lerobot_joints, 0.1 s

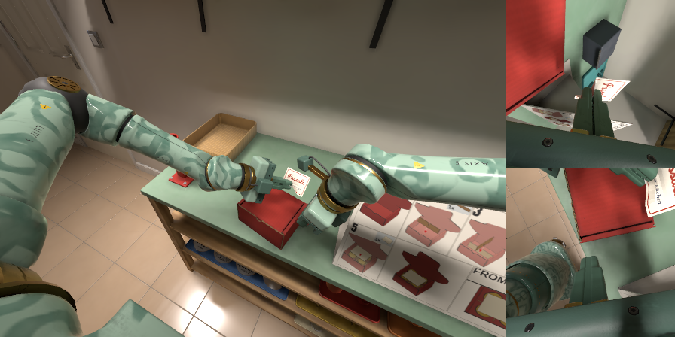R joints 105 15 -109 104 -107 63 -5, 430 40 169, 8 31 -95, 97 -23 1, 0. L joints 105 48 -131 115 -23 -22 51, 526 113 170, 60 -66 -45, 50 -12 86, 0. Torso joints 338. Base. Head 25 43. Camera 141 35 580, 67 31 -68, 43 -90 0
{"right_j1.pos": 105.3, "right_j2.pos": 15.2, "right_j3.pos": -109.1, "right_j4.pos": 104.0, "right_j5.pos": -107.3, "right_j6.pos": 62.6, "right_j7.pos": -4.7, "right_grip.pos": 0, "left_j1.pos": 104.9, "left_j2.pos": 48.0, "left_j3.pos": -131.4, "left_j4.pos": 115.1, "left_j5.pos": -23.0, "left_j6.pos": -22.4, "left_j7.pos": 50.5, "left_grip.pos": 0, "t1.pos": 338.4, "forward.pos": 0.0, "left.pos": 0.0, "turn_left.pos": 0.0, "pan.pos": 25.2, "tilt.pos": 42.6}

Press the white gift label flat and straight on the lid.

{"right_j1.pos": 101.1, "right_j2.pos": 15.0, "right_j3.pos": -107.0, "right_j4.pos": 96.2, "right_j5.pos": -105.0, "right_j6.pos": 57.9, "right_j7.pos": -10.9, "right_grip.pos": 0, "left_j1.pos": 98.5, "left_j2.pos": 57.2, "left_j3.pos": -125.7, "left_j4.pos": 116.5, "left_j5.pos": -33.6, "left_j6.pos": -13.6, "left_j7.pos": 47.5, "left_grip.pos": 0, "t1.pos": 338.8, "forward.pos": 0.0, "left.pos": 0.0, "turn_left.pos": 0.0, "pan.pos": 25.2, "tilt.pos": 42.6}
